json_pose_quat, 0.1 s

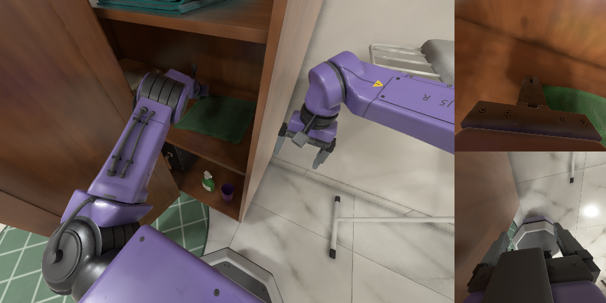R 458 0 671, 0 0 -100, 0 -100 0, 94. L 771 506 578, 83 17 -53, 20 -98 -1, 4. Camera 119 37 1019, 57 30 -76, 47 -88 0
{"right": {"position": [0.458, 0.000, 0.671], "rotation": [0.000, 1.000, 0.000, -0.001], "gripper": 0.094}, "left": {"position": [0.771, 0.506, 0.578], "rotation": [0.053, -0.870, -0.086, -0.482], "gripper": 0.004}}

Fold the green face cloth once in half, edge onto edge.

{"right": {"position": [0.457, 0.000, 0.672], "rotation": [0.000, 1.000, 0.000, 0.000]}, "left": {"position": [0.775, 0.473, 0.609], "rotation": [0.057, -0.874, -0.069, -0.478]}}
